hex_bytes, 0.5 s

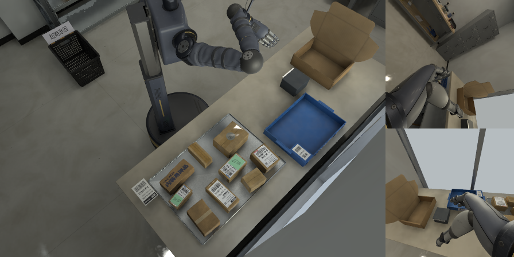R 325 1033 1079, 53 75 40, 60 0 -80, 96, tips 15 -12 123, 21 106 124, 4 106 125, -13 107 122, -28 104 102. L 153 1141 1527, 84 3 -55, -52 -28 -81, 96, tips 15 12 123, 21 -106 124, 4 -106 125, -13 -107 122, -28 -104 102. Base. Camera 1426, -4 88 47, 100 4 0

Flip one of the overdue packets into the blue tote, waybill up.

800800800800800800000800800800800800800800800800800800800800800800800800800800800800000800800800800800800800800800800800800800800800BAC7F67BE
